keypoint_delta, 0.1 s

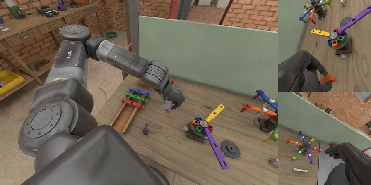R 494 77 11, 0 100 0, 71 0 71, 96, tips 15 -12 123, 21 106 124, 4 106 125, -13 107 122, -28 104 102. L 134 437 283, -8 100 3, -99 -8 -14, 4, tips 15 -32 124, 16 -58 125, 7 -45 63, -10 -43 56, -22 -42 51. Base. Head 45 48. Camera 588, -1 75 66, 100 2 0

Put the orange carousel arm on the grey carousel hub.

R500500500 L541495485505500496492499507t502481494i503518493m500500500r500500500l500500500 E499500
